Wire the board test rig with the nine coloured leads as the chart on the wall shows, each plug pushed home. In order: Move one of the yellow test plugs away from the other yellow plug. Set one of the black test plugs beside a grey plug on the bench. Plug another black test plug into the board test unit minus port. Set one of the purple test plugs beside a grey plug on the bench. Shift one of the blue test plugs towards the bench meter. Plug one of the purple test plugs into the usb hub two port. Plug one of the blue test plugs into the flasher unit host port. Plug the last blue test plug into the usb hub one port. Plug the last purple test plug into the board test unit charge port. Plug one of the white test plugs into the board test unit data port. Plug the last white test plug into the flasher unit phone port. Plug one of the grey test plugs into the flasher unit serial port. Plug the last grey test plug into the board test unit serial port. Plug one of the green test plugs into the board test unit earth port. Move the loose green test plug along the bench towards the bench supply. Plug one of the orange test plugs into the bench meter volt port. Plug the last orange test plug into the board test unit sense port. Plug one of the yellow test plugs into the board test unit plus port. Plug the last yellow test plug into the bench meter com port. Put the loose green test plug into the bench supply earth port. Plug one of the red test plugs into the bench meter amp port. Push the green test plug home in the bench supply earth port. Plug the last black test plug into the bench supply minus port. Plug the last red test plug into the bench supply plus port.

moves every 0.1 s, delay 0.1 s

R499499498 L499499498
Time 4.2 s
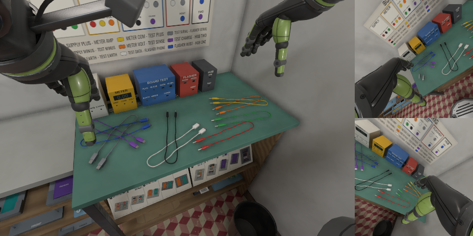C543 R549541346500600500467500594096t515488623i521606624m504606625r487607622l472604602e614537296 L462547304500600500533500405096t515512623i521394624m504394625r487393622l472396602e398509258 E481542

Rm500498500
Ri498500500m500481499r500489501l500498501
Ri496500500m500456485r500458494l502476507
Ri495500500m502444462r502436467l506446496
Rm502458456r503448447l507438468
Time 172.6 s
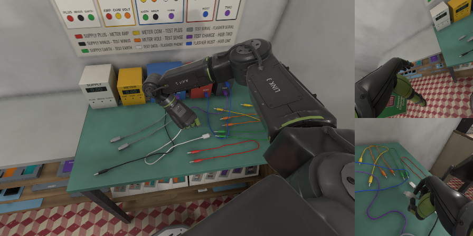C550 R512631358522592532573506432002t519535607i518561607m507543565r490541558l478540552e546555341 L391579257500600500550500413096t515512623i521394624m504394625r487393622l472396602e384553165 E471550

R487490523500474504500t499512493i502488494r500501498l500501498
R486490523500474502500t499509495i501491496m500501498
R486490523501475498500m500501499r500501499l500501499e489489499
R486490524502475496500r500502500e486489499
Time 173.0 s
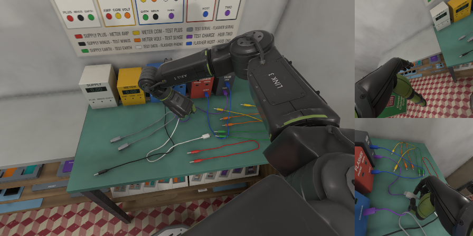C550 R505626369503593537593510466003t518534607i518561608m507544562r490542556l478541550e545550341 L391579257500600500550500413096t515512623i521394624m504394625r487393622l472396602e384553165 E471549

R486490523503475494500
R487491524504476493500t500510494i502489494l500500501
R489498526504479494500t501512493i503488493
R490503526504484496500t501513492i503487492
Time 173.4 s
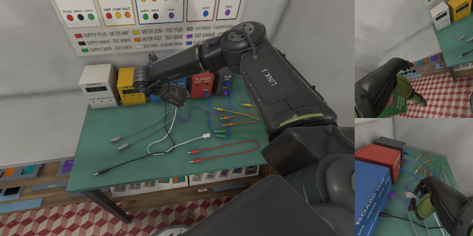C550 R498622380498591541600501502003t518534607i518561608m507545562r490543556l478542550e539546340 L391579257500600500550500413096t515512623i521394624m504394625r487393622l472396602e384553165 E471549

R494506520502491498500t501515491i503485491l501500500
R499506512t502517489i502483489
R501504505t502519489i502482489
Rt502519488
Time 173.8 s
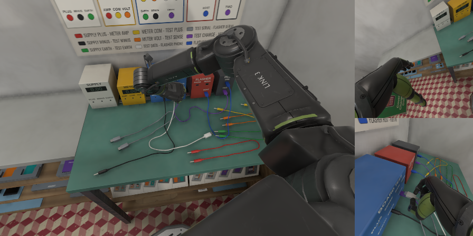C550 R495625388496590542599498514003t519534607i518561608m507545562r490543556l478542551e535548340 L391579257500600500550500413096t515512623i521394624m504394625r487393622l472396602e384553165 E471549

Rt501515491i503486492
Rt500510494i501490495m500501499r499500499l500500499
Rt500509495i501491495
Ri500491495m500500501
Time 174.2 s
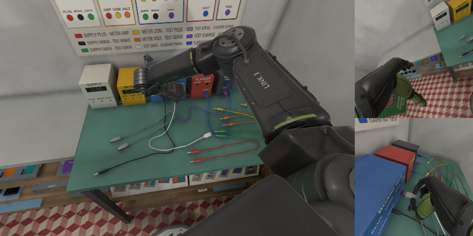C550 R495625388495590543599498514004t519534607i519560608m507546562r490543556l478542550e535548340 L391579257500600500550500413096t515512623i521394624m504394625r487393622l472396602e384553165 E471550

Rl500500501
R502499500500499499500
R501498502501497497500
R501498503501497496500
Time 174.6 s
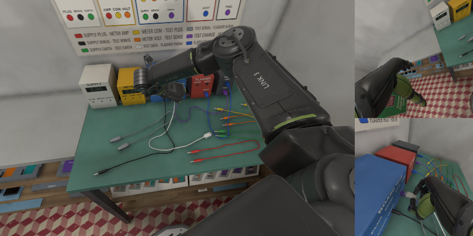C550 R495625388496590543599497515004t519534607i518560608m507545563r489543555l478542551e535548340 L391579257500600500550500413096t515512623i521394624m504394625r487393622l472396602e384553165 E471549

R501498504501497495500
R501498504501497496500
R500498505
R501499505
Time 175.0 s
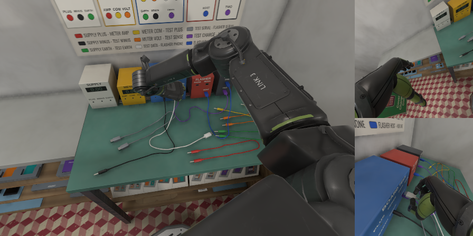C550 R495625390500590544598491519004t519534607i518560608m507545563r489543555l478542551e533548339 L391579257500600500550500413096t515512623i521394624m504394625r487393622l472396602e384553165 E471549

R501499502500500500500
R501499500
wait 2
R501499500
R501499502500499499500
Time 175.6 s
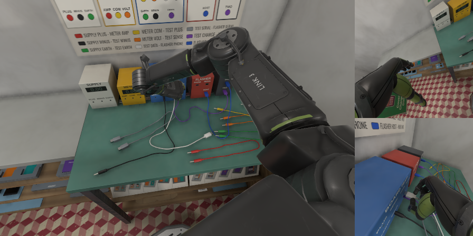C550 R495625391500590544598491519004t519534607i518560608m507545563r489543555l478542551e532549339 L391579257500600500550500413096t515512623i521394624m504394625r487393622l472396602e384553165 E471549

R501499504
R500499505
R500499504
R500499504
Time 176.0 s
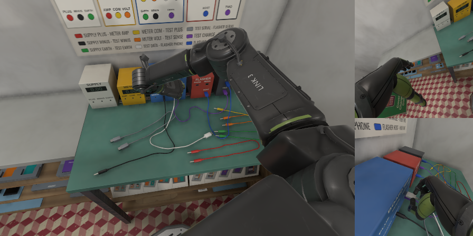C550 R495625393501590544597490520004t519534607i518560608m507545563r489543555l478542551e531549339 L391579257500600500550500413096t515512623i521394624m504394625r487393622l472396602e384553165 E471549

Rt501511494i502489494
Rt502514492i503487492
R501499502t502516491i503485491
Rt502518489i503483489
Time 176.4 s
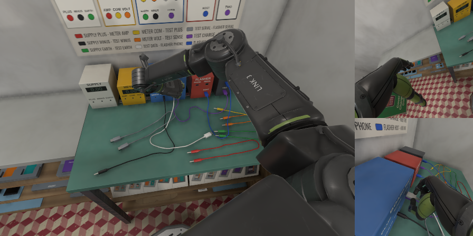C550 R494625394501590544597490520004t518534607i519561608m507545563r489543555l478542551e530550339 L391579257500600500550500413096t515512623i521394624m504394625r487393622l472396602e384553166 E471550

Rt503519488i501481487
Rt504520487
Ri504481487
R500498502
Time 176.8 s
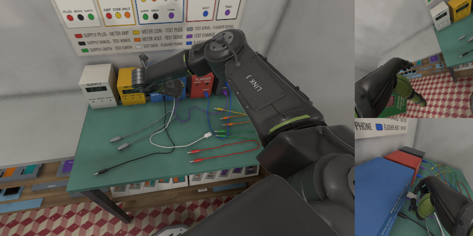C550 R494625394501590544597490520003t517534606i519561608m507545563r489543555l478542551e530550339 L391579257500600500550500413096t515512623i521394624m504394625r487393622l472396602e384553166 E471549

R500498504500499502500
R500498506
R499498507
R498498508
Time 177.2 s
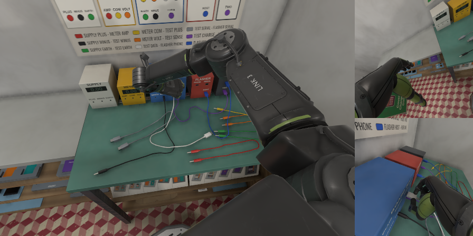C550 R494624395499590544597491521004t517534606i518561608m507545563r489543555l478542551e530549340 L391579257500600500550500413096t515512623i521394624m504394625r487393622l472396602e383553166 E471549

R498498510
hold
hold
R499500507
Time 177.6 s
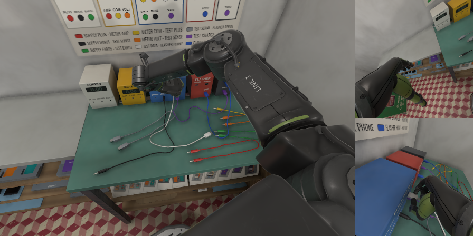C550 R494624396499590544597491521003t516535606i518561608m507545563r489543555l478542551e529550340 L391579258500600500550500413096t515512623i521394624m504394625r487393622l472396602e383553166 E471550

R499500506
R499500505
R499500505
hold
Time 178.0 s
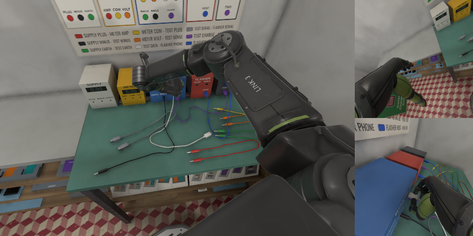C550 R494624396499590544597491521003t517535606i518561608m507545563r489543555l478542551e529550339 L391579258500600500550500413096t515512623i521394624m504394625r487393622l472396602e383553166 E471549

R499499504
R500498502
R502499499
R503500497500499500500
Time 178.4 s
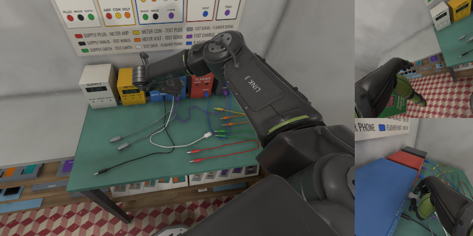C550 R494624397499590544597491521003t517535606i518561608m507545563r489543555l478542551e529550339 L391579257500600500550500413096t515512623i521394624m504394625r487393622l472396602e383553166 E471550

R503499496
Rt504518489i504482489
R502499499t503515491i503485491m500500499
R502499500t503517490i503484490
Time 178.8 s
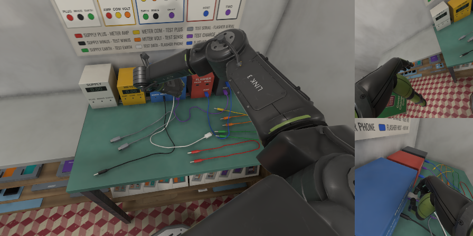C550 R494625395499590544597491522003t518534606i518560608m507545563r489543555l478542551e531549339 L391579257500600500550500413096t515512623i521394624m504394625r487393622l472396602e384553165 E471549

hold
Rt503515492i503485491
Rt503517490i502483489
Ri502484490
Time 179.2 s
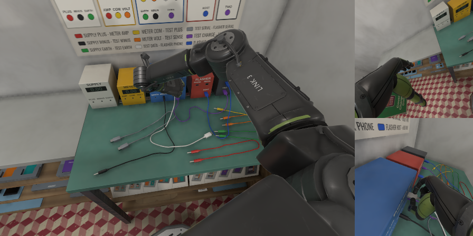C550 R494625396499590544597491522003t519534606i519560608m507545562r489543555l478542551e531550339 L391579257500600500550500413096t515512623i521394624m504394625r487393622l472396602e384553165 E471550

hold
R501498501501499500500t503519488i504482488m500500501
R498497503502498498500t503520487i503481487
R497497505502497497500
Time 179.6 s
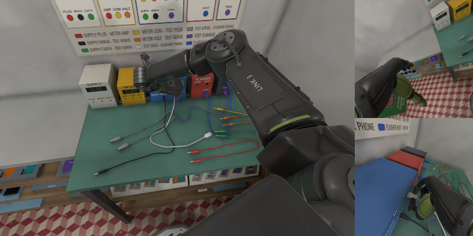C550 R494625396499590544597491522003t519534607i519560608m507545562r489543555l478542551e531550339 L391579257500600500550500413096t515512623i521394624m504394625r487393622l472396602e384553165 E471550

R498497507501498498500
R498497507
hold
R499498506
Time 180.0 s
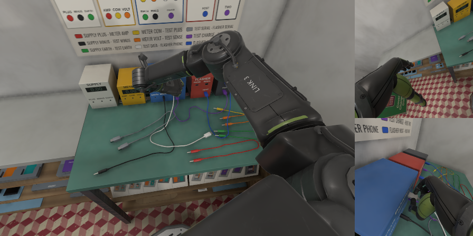C550 R494624397501589545596487524003t518535606i518560608m507545563r489543555l478542551e529550339 L391579258500600500550500413096t515512623i521394624m504394625r487393622l472396602e383553166 E471550

R499499506
hold
R498499506
R498499507
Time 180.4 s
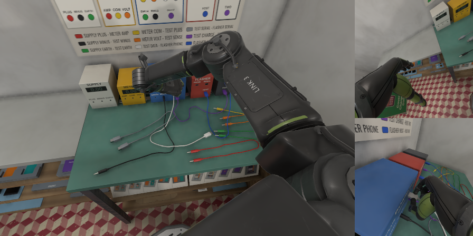C550 R494625397501589545596487524003t518535606i518560608m507545563r489543555l478542551e529551340 L391579258500600500550500413096t515512623i521394624m504394625r487393622l472396602e383553166 E471549

hold
R499498504
R502498501
R503498498
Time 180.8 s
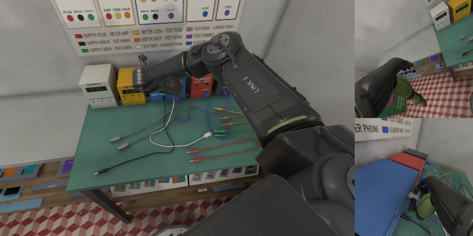C550 R494625397501589545596487524003t518534606i518560608m507545563r489543555l478542551e528551339 L391579258500600500550500413096t515512623i521394624m504394625r487393622l472396602e383553166 E471550

R502499497
R502498498
R501498500t504518490i504483489
R501498501t503516491i503485490
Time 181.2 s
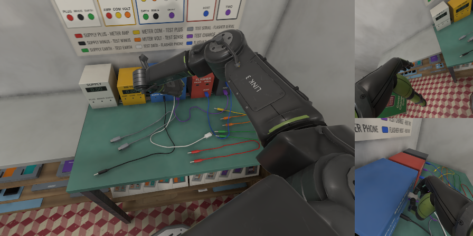C550 R495625396500589546596487524003t519534607i518560608m507545563r489543555l478542551e530550339 L391579257500600500550500413096t515512623i521394624m504394625r487393622l472396602e384553165 E471549

Rt504518489i504483489
Rt504520488i504482488
hold
hold
Rt502511495i502490495
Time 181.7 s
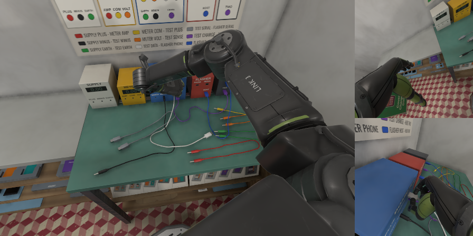C550 R494625396500589545596487524003t519534607i518560608m507545563r489543555l478542551e530550339 L391579257500600500550500413096t515512623i521394624m504394625r487393622l472396602e384553165 E471549

Rt500499500i500499500
Rt500498500i500502500
R502499501t500495501i499504500
Rt500494501i499507500m500499503r500499502l500499501
Rt499493501m500499507r500498506l501497503
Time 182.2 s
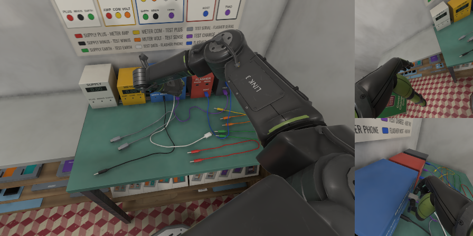C550 R494624397500589546596487524008t519531607i518563608m507545563r489543555l478542551e530550339 L391579257500600500550500413096t515512623i521394624m504394625r487393622l472396602e384553165 E471550

Rt499497499m500498507r500499504l501498506
Ri500501500m500499507r500499507l501499504
R501496497m500500505r500499505
R501490495l501500502
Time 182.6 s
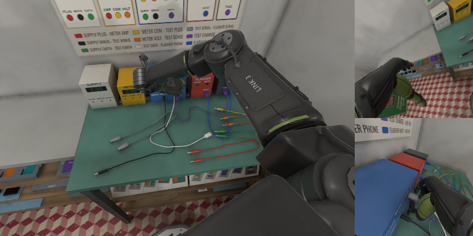C550 R495625396500589546596487524014t518526607i517567608m507543571r490541562l478540556e530550339 L391579257500600500550500413096t515512623i521394624m504394625r487393622l472396602e384553165 E471550

R503483488r500500502
R506477477500501501500r500500502
R510480469498507503500l500500502
R516491466496516506500
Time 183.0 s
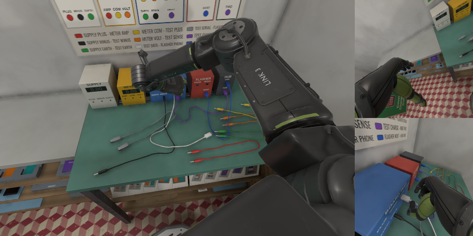C550 R496617389500589545597488522014t518526606i517567608m507544574r490541566l479539558e534544339 L391579257500600500550500413096t515512623i521394624m504394625r487393622l472396602e384553165 E471549

R519501468495521509500
R519506471494523510500
R520508473495524510500
R521509472497524509500e520505501
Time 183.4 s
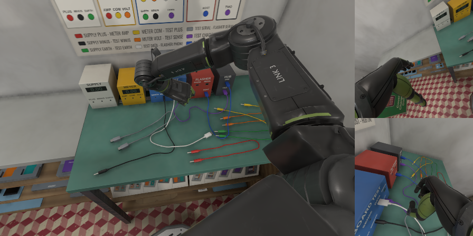C550 R504618375501592538600502492014t518526606i517567608m507544574r490541566l478539559e542543340 L391579257500600500550500413096t515512623i521394624m504394625r487393622l472396602e384553165 E471550

R521509471498525507500e519503500
R521509470499526504500
R520509471500526500500
R520509472501525496500
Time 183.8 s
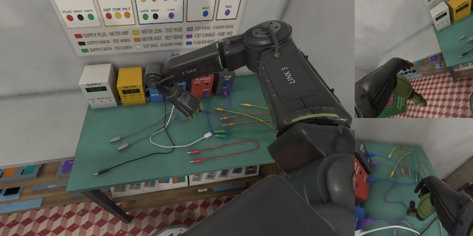C550 R513622363507593536589510455014t518526606i517567608m507544574r490541566l478539559e551545340 L391579257500600500550500413096t515512623i521394624m504394625r487393622l472396602e384553165 E471549

R520509472500525494500
R520509472500525493500
R519513474499523493500
R517520478499520494500
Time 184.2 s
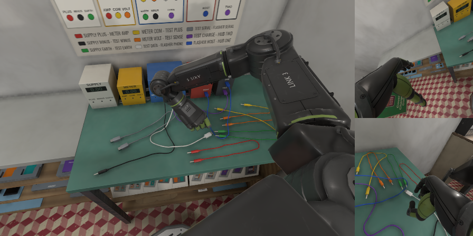C550 R522626350529591530566504425014t518526606i517567608m507544574r490541566l478539559e554550340 L391579257500600500550500413096t515512623i521394624m504394625r487393622l472396602e384553165 E471549

R512521485499514496500
R506517493
R502511498
hold
